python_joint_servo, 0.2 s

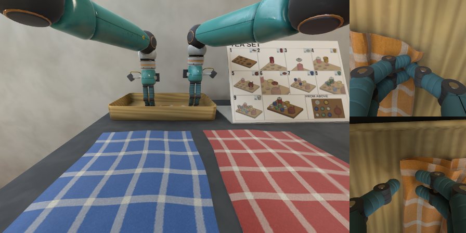R joints 103 22 -56 35 69 -88 -148, 682 -77 835, 7 1 -100, -100 -1 -7, 20, tips 0 -19 146, 12 18 147, -12 18 147. L joints 106 22 -68 26 -98 85 27, 683 103 821, 2 1 -100, 100 1 2, 0, tips 0 6 145, 12 -4 145, -12 -3 146. Torso joints 410. Base. Head 0 23. Camera 192 0 974, 92 0 -39, 0 -100 0
right.servo_j([1.797, 0.390, -0.977, 0.611, 1.203, -1.538, -2.591])
right.gripper.move(0.020)
right.move_thumb(0.000, -0.019, 0.146)
right.move_index(0.012, 0.018, 0.147)
right.move_middle(-0.012, 0.018, 0.147)
left.servo_j([1.848, 0.383, -1.191, 0.453, -1.719, 1.489, 0.469])
left.gripper.move(0.000)
left.move_thumb(0.000, 0.006, 0.145)
left.move_index(0.012, -0.004, 0.145)
left.move_middle(-0.012, -0.003, 0.146)
torso.move(0.410)
base.move(0.000, 0.000, 0.000)
head.move(0.000, 0.399)

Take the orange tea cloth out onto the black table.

right.servo_j([1.794, 0.384, -0.978, 0.595, 1.197, -1.520, -2.601])
right.move_index(0.012, 0.018, 0.146)
left.servo_j([1.846, 0.378, -1.192, 0.445, -1.720, 1.485, 0.464])
left.move_thumb(0.000, -0.021, 0.128)
left.move_index(0.012, 0.013, 0.135)
left.move_middle(-0.012, 0.017, 0.134)
head.move(0.000, 0.400)
